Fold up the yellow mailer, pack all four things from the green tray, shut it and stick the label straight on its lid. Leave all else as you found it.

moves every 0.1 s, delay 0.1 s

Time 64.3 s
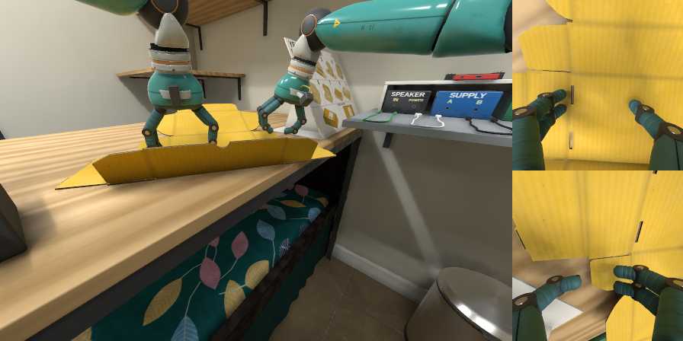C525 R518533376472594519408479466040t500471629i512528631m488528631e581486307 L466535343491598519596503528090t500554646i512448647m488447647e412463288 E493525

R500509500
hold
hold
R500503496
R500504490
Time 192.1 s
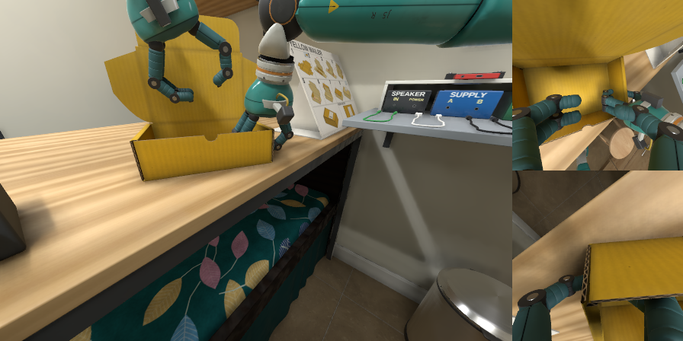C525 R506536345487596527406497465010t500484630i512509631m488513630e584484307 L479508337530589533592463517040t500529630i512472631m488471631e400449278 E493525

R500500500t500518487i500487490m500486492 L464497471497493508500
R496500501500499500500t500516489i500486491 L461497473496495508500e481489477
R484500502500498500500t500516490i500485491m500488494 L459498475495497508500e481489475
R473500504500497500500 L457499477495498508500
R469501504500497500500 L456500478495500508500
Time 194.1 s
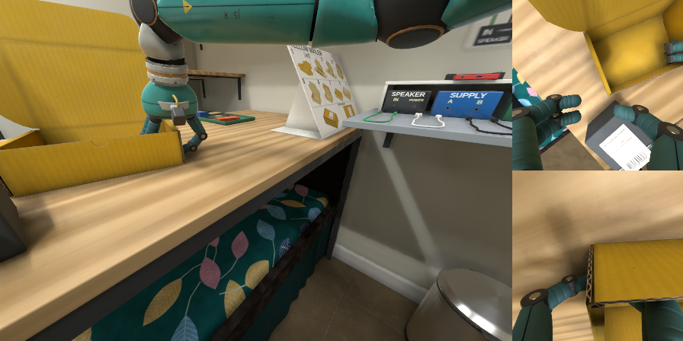C525 R461536343482596523416497446004t500488629i512509630m488509629e543483307 L414504302498598517599500513040t500529630i512472631m488472631e371445231 E493525

R500500500
hold
R500499498
L500499500
hold
hold
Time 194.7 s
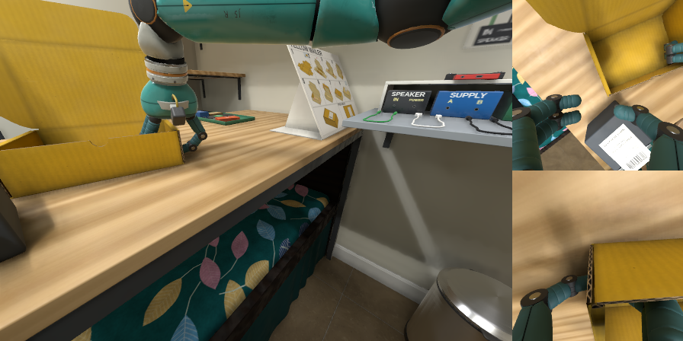C525 R461536342482596523416497446004t500488629i512509630m488509629e543483307 L414504302498598517599500513040t500529630i512472631m488472631e371445231 E493525

hold
Rt500508495i500492495m500493496
Rt500500499i500499500m500499500
Rt500498500i500501500m500501500
Rt500497500i500503500m500503500
Rt500497500i500504500m500504500
Rt500493501i500510500m500509500
Rt500490501i500512500m500511501
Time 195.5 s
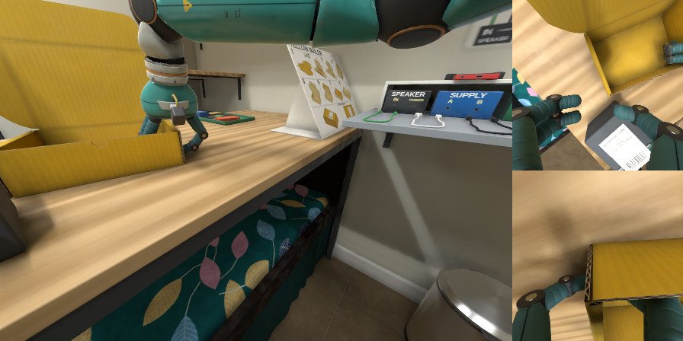C525 R461536342482596523416497446012t500484629i512512631m488513630e543483307 L414504302498598517599500513040t500529630i512472631m488472631e371445231 E493525

Rt500493501i500509500
hold
Rt500499500
hold
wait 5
R500493500
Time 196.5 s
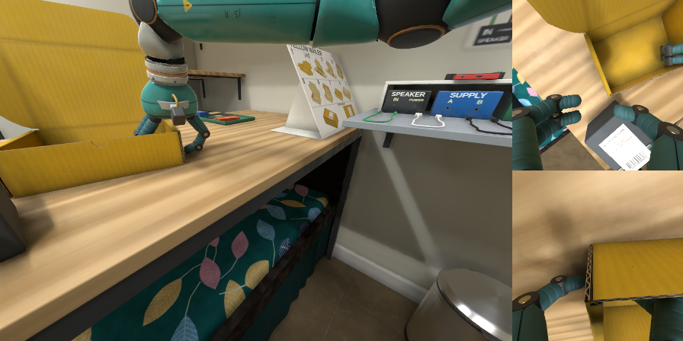C525 R461536342482596523416497446030t500475630i512523631m488522630e543483307 L414504302498598517599500513040t500529630i512472631m488472631e371445231 E493525

R500480500
R500471500
R500469500
R500470500
R499470501
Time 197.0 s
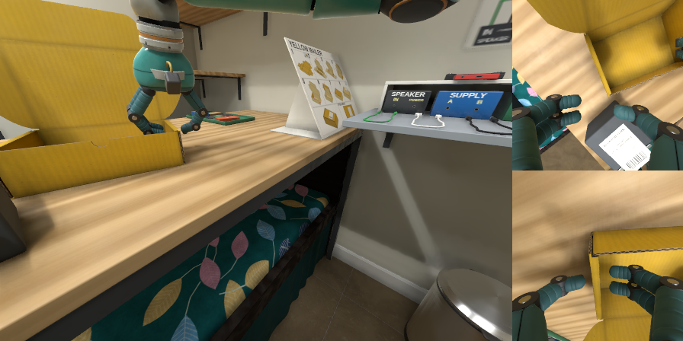C525 R461523342482596523416497446030t500475630i512523631m488522630e543477308 L414504302498598518599500513040t500529630i512472631m488472631e371445231 E493525

R500477501
R500489500
R500498500
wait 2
Rt500499502i500502502m500502502
Rt500489510i500513510m500513511
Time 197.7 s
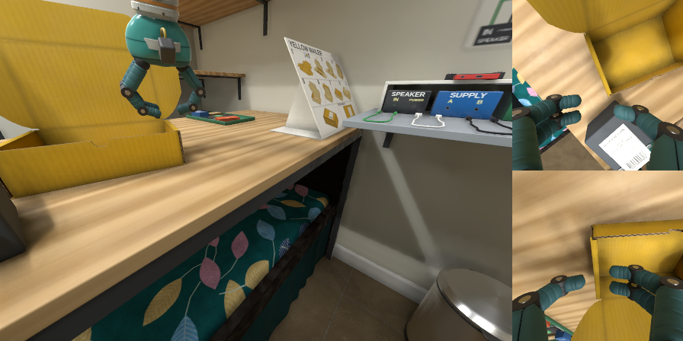C525 R461516342482596523416497446030t500475630i512523631m488523630e542472308 L414504302498598517599500513040t500529630i512472631m488472631e371445231 E493525

Rt500472517i500531517m500531517
Rt500456514i500539514m500539514
Rt500464506i500534506m500534506
Rt500476498
Ri500511498m500512498
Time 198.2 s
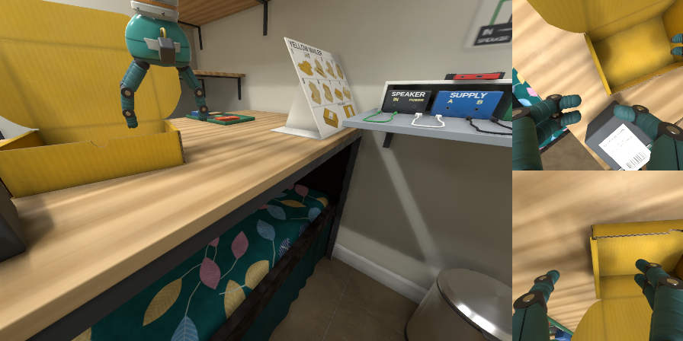C525 R461516342482596523416497446111t500434648i512563648m488562648e542472308 L414504302498598517599500513040t500529630i512472631m488472631e371445231 E493525

Rt500496499
Ri500504499
Rm500501500 Lt500501501i500499501m500499501
Lt500509508i500490508m500490509
Lt500524516i500474516m500474516
Lt500537515i500462514m500462514
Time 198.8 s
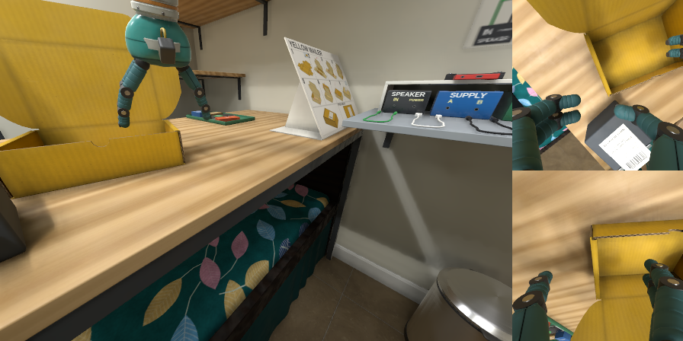C525 R461516342482596523416497446126t500425646i512574646m488574647e542472308 L414504302498598517599500513045t500532632i512469634m488469633e371445231 E493525

Lt500534508i500467507m500467507
Lt500521501
Lt500510498i500492499m500492499
hold
hold
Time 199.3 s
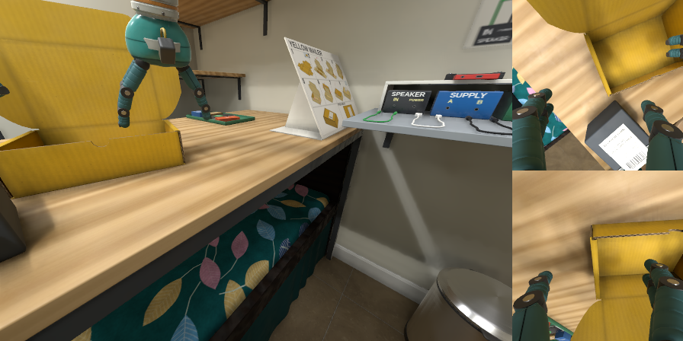C525 R461516342482596523416497446126t500425646i512574646m488574647e542472308 L414504302498598517599500513126t500574646i512427647m488427647e371445231 E493525

R503499505501493498500t500508500i500492500m500493500 Lt500493500i500507500m500507500
R507497510503486496500t500512500i500488500m500488500 Lt500488500i500512500m500512500
R508497512503483496500i500488500m500489500 Lt500488500i500511500m500511500
R508497513503483496500t500509499i500489499m500490499 Lt500491499i500510499m500510499
R507498512503483496500t500507500i500489500m500490500 Lt500494500i500510500m500511500
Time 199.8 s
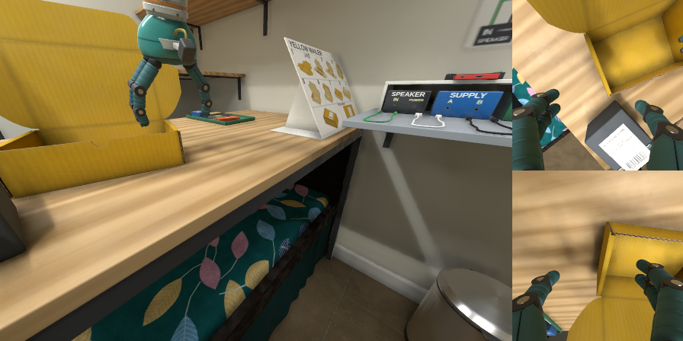C525 R464515347482596523429503430108t500436646i512562647m488562647e543471308 L414504302498598517599500513107t500562646i512438647m488438647e371445231 E493525

R507498512503483496500t500506500i500488500m500489500 Lt500495500i500511500m500511500
R508497512503483495500t500506500i500488500m500489500 Lt500495500i500512500m500512500
R508497512503483495500t500507500i500488500m500489500 Lt500493500i500511500m500512500
R507497512503483496500t500507500i500488500m500489500 Lt500492500i500511500m500512500
R507497512504484496500t500508500i500488500m500488500 Lt500492500i500512500m500512500
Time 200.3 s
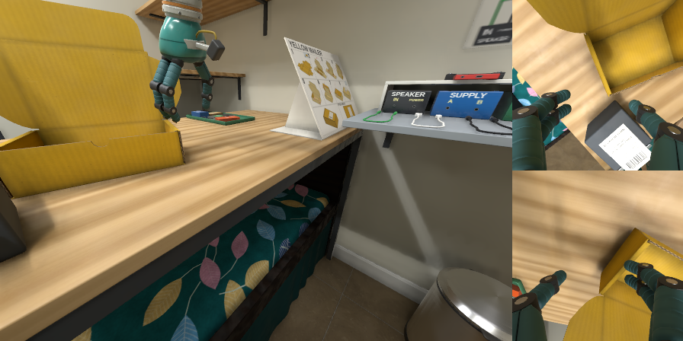C525 R468513353483596522456513411081t500447646i512544647m488546647e544469309 L414504302498598517599500513081t500553646i512455647m488456647e371445231 E493525

R507497512504484496500t500509500i500488500m500488500 Lt500492500i500512500m500512500
R507497512503483496500t500509500i500488500m500488500 Lt500491500i500512500m500511500
R508497512503483496500t500509500i500488500m500488500 Lt500491500i500505500m500505500
R508498512503483496500t500509500i500488500m500487500 Lt500490500i500505500m500504500
R507498512503483496500t500512500i500489500m500487500 Lt500488500
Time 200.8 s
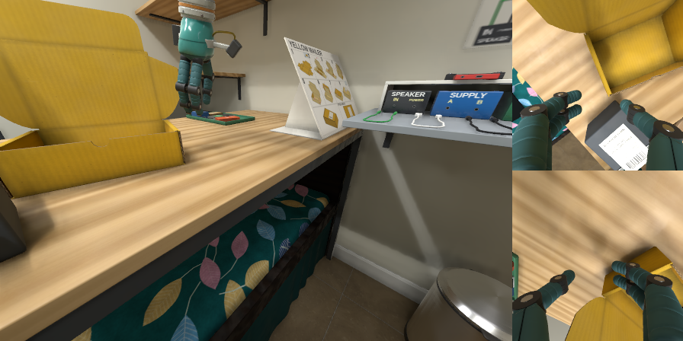C525 R472511360483596523487521403051t500460646i512526647m488528647e545467309 L414504302498598517599500513054t500540646i512469647m488470647e371445231 E493525

R507497512503483495500t500512500i500495500m500494500 Lt500497499i500504499m500504499
R507497512503483495500t500513500i500496500m500495500 Lt500488497i500512497m500512497
R507497512503483496500t500513500 Lt500497499i500502499m500502499
R507497512503483496500t500507498i500492498m500492498 Lt500488498i500507499m500506499
R508497512504484496500t500504500i500499500m500499500 Lt500501501i500494501m500494501
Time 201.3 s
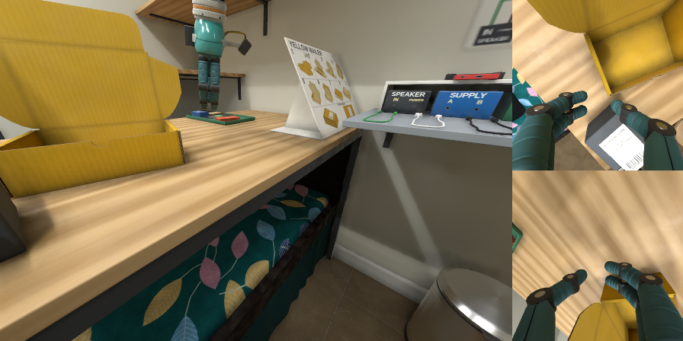C525 R476510367484596523521526406023t500478646i512518647m488518647e544465308 L414504302498598517599500513034t500528644i512477645m488477645e371445231 E493525

R507498511504484496500t500507498i500496499m500495499 Li500495501m500495501
R507498511503484496500t500515495i500492497m500491497
R504498507502490497500t500501500i500502500m500502500
Ri500504501
Ri500506502
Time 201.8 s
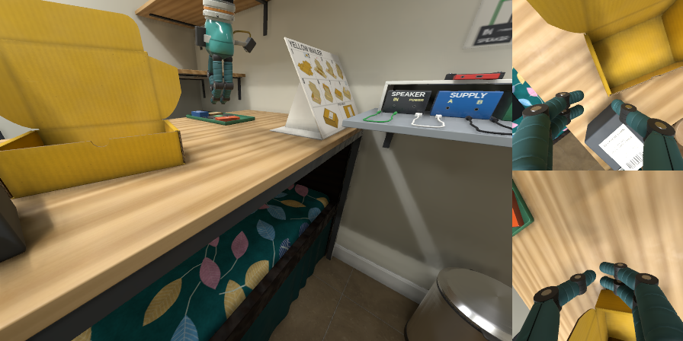C525 R479509372484596524545528416008t500487643i512512645m488512645e543464308 L414504302498598517599500513039t500529645i512473646m488472646e371445231 E493525

hold
R501500500
R502500500 B500500501
R504500500 B500500503
R506500500500501500500 B501500505
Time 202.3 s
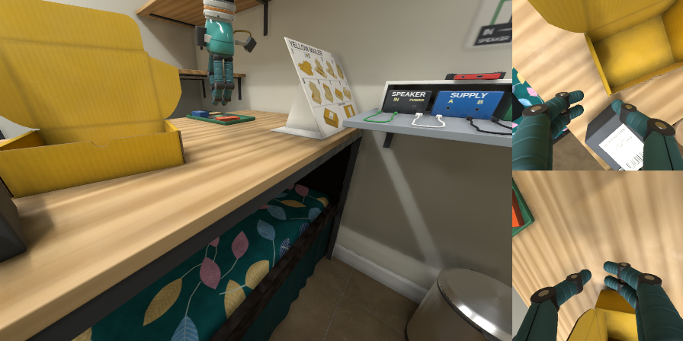C525 R480509372484596524545529415017t500482645i512516646m488517646e544464308 L414504302498598517599500513039t500529645i512472646m488472646e371445231 E493525

R508500500500502500500 B501499507
R510501501500502500500 B502499509
R513501500499502500500 B502499511
R515500500499503500500 B502499513
R515500499500503500500 B502499514
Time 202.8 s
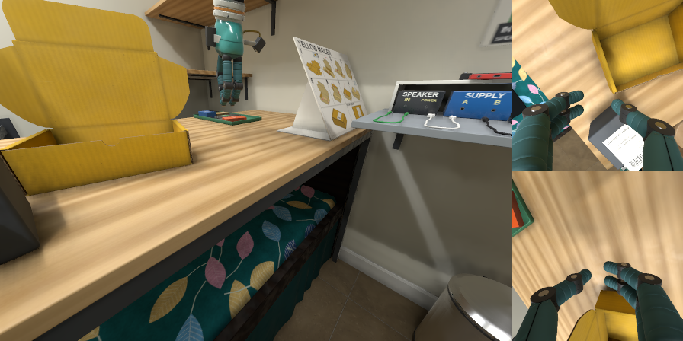C525 R486509372485596524542528414017t500482645i512516646m488517646e550464309 L414504302498598517599500513039t500529645i512472646m488472646e371445231 E493525

R517499499500503500500 B502499515
R518500500500503500500 B503499515
R518500499500503500500 B503499516
R519501499500503500500 B503499517
R519500498500503500500 B503499517
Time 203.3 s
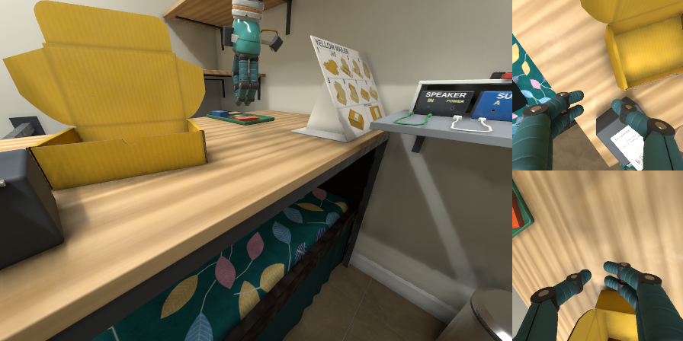C525 R495509371486596525537528411017t500482645i512516646m488517646e560464310 L414504302498598517599500513039t500529645i512472646m488472646e371445231 E493525

R519500498500503500500 B502499516
R518500498499504500500 B502499516
R495499500500499500500 B500500496
hold
hold
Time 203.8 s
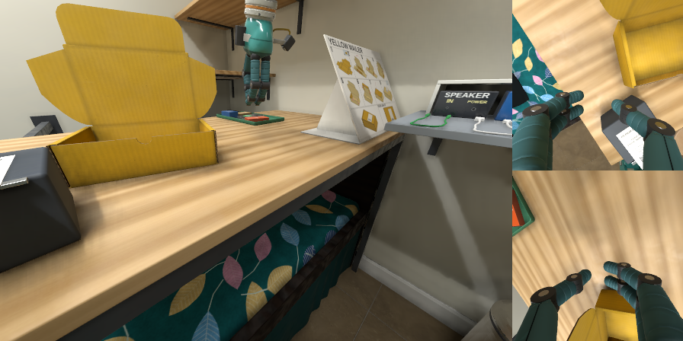C525 R499509371487596526535529411017t500482645i512516646m488517646e565465311 L414504302498598518599500513039t500529645i512472646m488472646e370445229 E493525

hold
hold
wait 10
E496501
E478501
E453500
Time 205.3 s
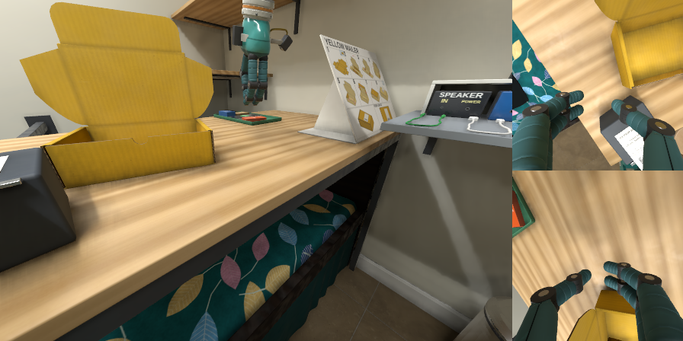C525 R499509371487596526535529411017t500482645i512516646m488517646e565465311 L414504301498598517599500513039t500529645i512472646m488472646e371445230 E493525

E436500
E439500
E460500
hold
hold
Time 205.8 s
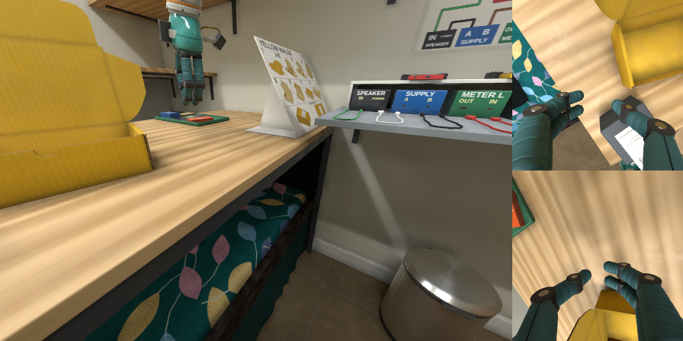C525 R463508365481596522556529423017t500482645i512516646m488517646e542465323 L398504276494598516593500537039t500529645i512472646m488472646e374445197 E478525

hold
hold
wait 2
E503504
E518524
E540554
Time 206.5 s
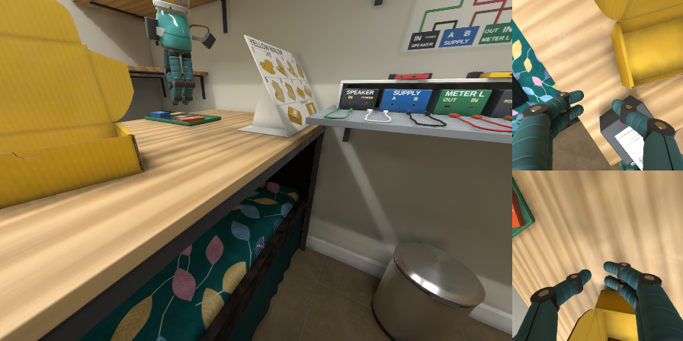C526 R459508364480596521559529424017t500482645i512516646m488517646e539464325 L397504273493598516591500541039t500529645i512472646m488472646e375444193 E476526

E562584
E575600
E572597
E555574
hold
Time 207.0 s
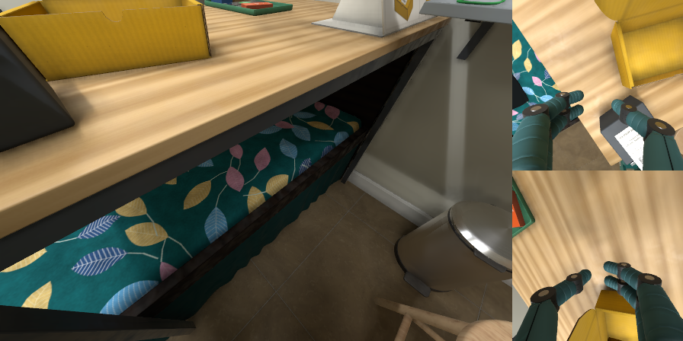C552 R506499373488596526530529409017t500482645i512516646m488517646e569455309 L417494308499598518600500508039t500529645i512472646m488472646e371435239 E496551

hold
hold
hold
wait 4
B499500500
B497499500
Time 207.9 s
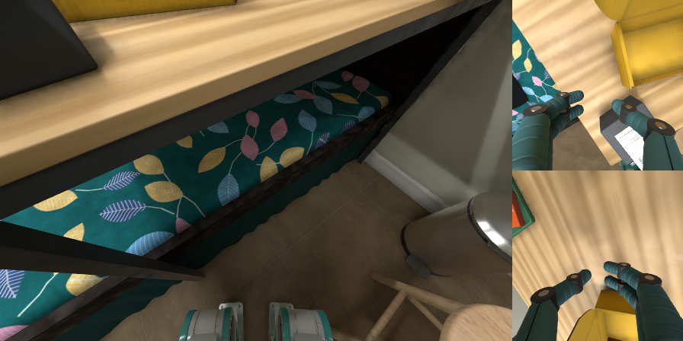C557 R517497373490596527524529407017t500482645i512516646m488517646e575453305 L424492315500598518600500500039t500529645i512472646m488472646e372433250 E500557

B496499500
B495499500
B493498500
B492498500
B492498500
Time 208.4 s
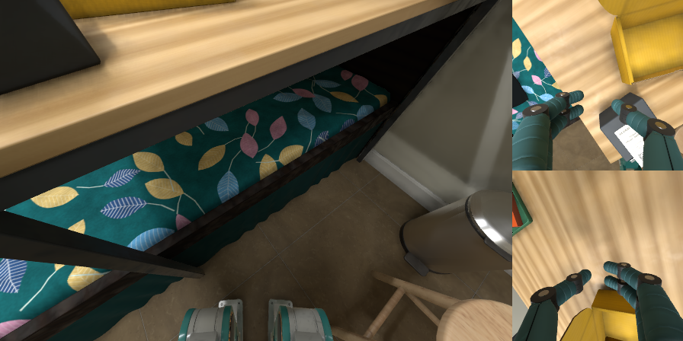C557 R517497373490596527524529407017t500482645i512516646m488517646e575453305 L424492315500598517600500500039t500529645i512472646m488472646e372433251 E500557

B505501500
B515503500
B513503500
hold
hold
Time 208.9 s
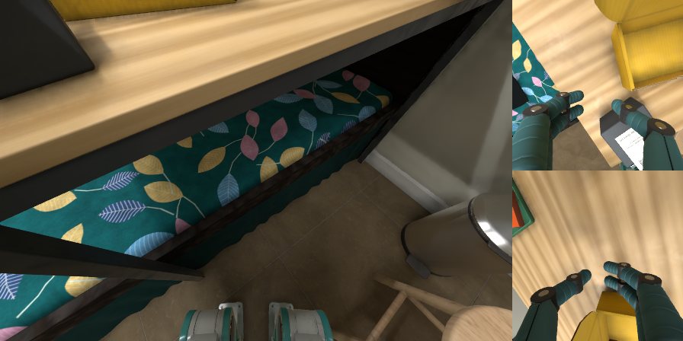C558 R517498373490596526524528407018t500482645i512516646m488517646e575453303 L424493315500599517600500500039t500529645i512472646m488472646e372433248 E500557

hold
hold
hold
hold
hold
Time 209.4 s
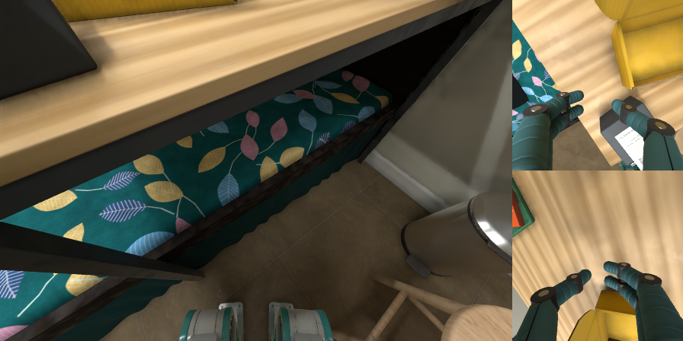C557 R517497373490596527524529407018t500482645i512516646m488517646e575453305 L424492315500598517600500500039t500529645i512472646m488472646e372433250 E500557

hold
hold
hold
hold
hold
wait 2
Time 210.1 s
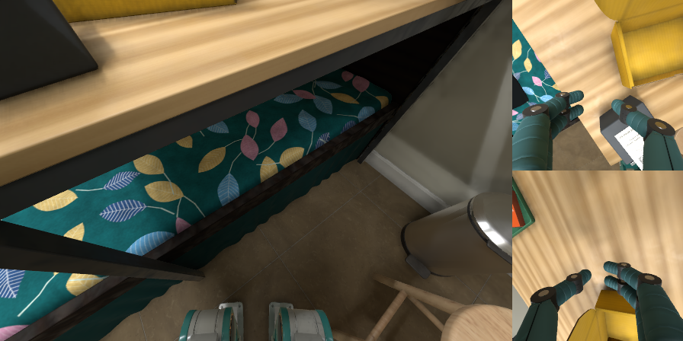C557 R517497373490596527524529407018t500482645i512516646m488517646e575453305 L424492315500598518600500500039t500529645i512472646m488472646e372433250 E500557

hold
B502500500
B504501500
B505502500
B504501500
B499499500 E497500
E479500
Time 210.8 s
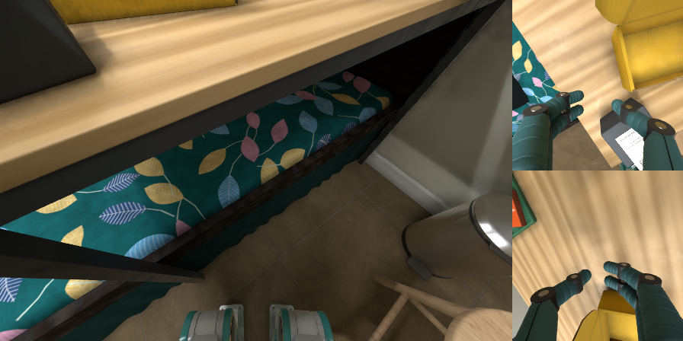C557 R517497373490596527524529407018t500482645i512516646m488517646e575453305 L424492315500598518600500500039t500529645i512472646m488472646e372433250 E500557

E449500
E417500
E397500
E396500
E415500
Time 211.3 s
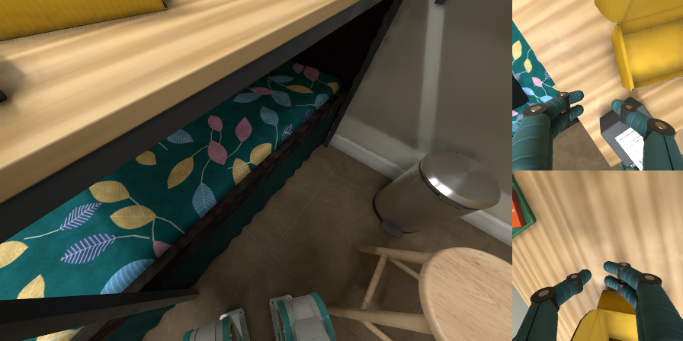C557 R474497371483596523550529418018t500482645i512516646m488517646e550453323 L402492288495598517595500530039t500529645i512472646m488472646e372433210 E483557

E448500
hold
hold
hold
hold
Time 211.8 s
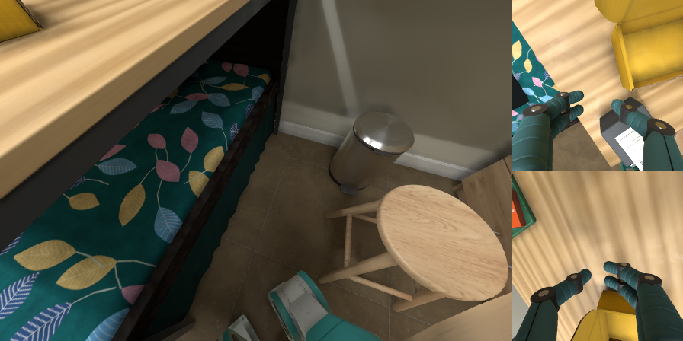C557 R435497356477596517572529436018t500482645i512516646m488517646e521453332 L390492256490598515582500557039t500529645i512472646m488472646e384433173 E466557

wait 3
R501500501 B500501501
R503500502 B500501502
R504500502500501500500 B500500503
R505500503 B500500505
R507500504500501500500 B500500507
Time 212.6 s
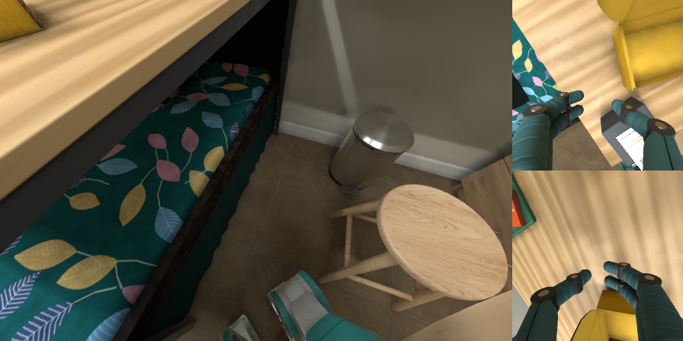C557 R435497357477596517571529436018t500482645i512516646m488517646e522453333 L390492255490598515582500557039t500529645i512472646m488472646e384433173 E466557

R508500505500502500500 B500500508
R510500505500502500500 B500500509
R511500506500502500500 B499501510
R513500507500503500500 B499501511
R514500507500503500500 B500501513
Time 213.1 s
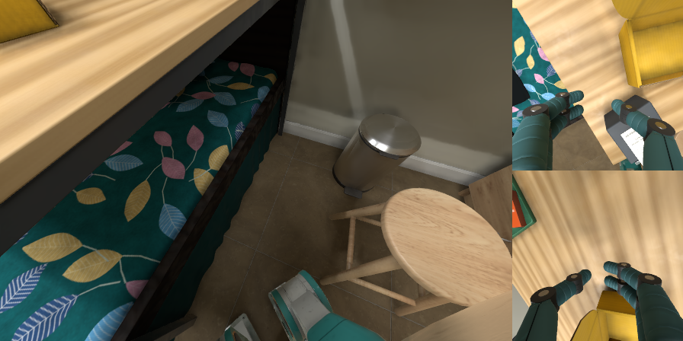C557 R440497359477596518569529434018t500482645i512516646m488517646e526453335 L390492255490598515582500557039t500529645i512472646m488472646e384433172 E466557

R515500508500503500500 B500501514
R516500509500503500500 B500500515
R517499509500503500500 B500500516
R519499508500503500500 B500501517
R520501509500503500500 B500501518
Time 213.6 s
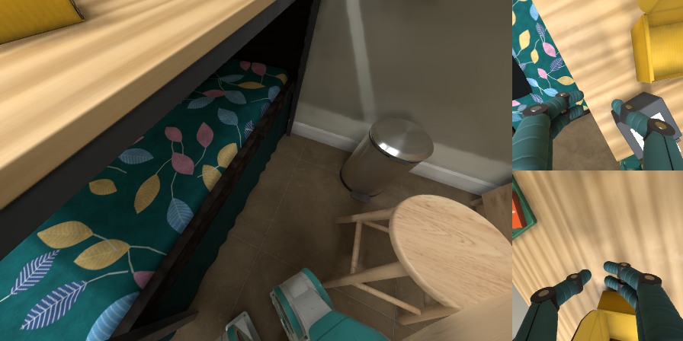C557 R449497364478596519565529430018t500482645i512516646m488517646e534453337 L390492255490598515582500557039t500529645i512472646m488472646e384433172 E466557

R521501509500504500500 B499501519
R522500509499504500500 B499501520
R524499509499504500500 B500501521
R524500509500504500500 B500501522
R524501510500505499500 B500501522
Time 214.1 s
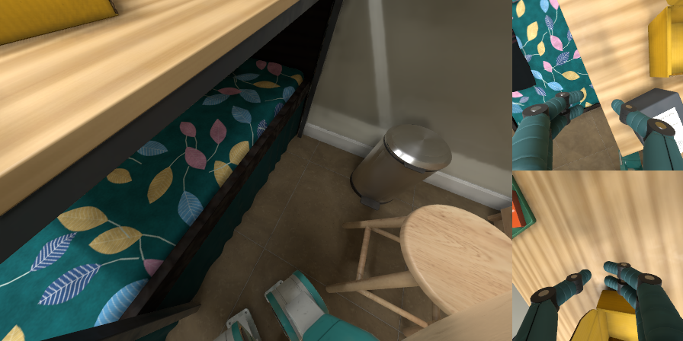C557 R461497369479596520560529425018t500482645i512516646m488517646e545453340 L390492255490598515582500557039t500529645i512472646m488472646e384433173 E466557

R526500509500505499500 B500501522
R527500508500504500500 B499501523
R527500508500504500500 B499501524
R527499507500505500500 B500501524
R528500507500505500500 B500501524
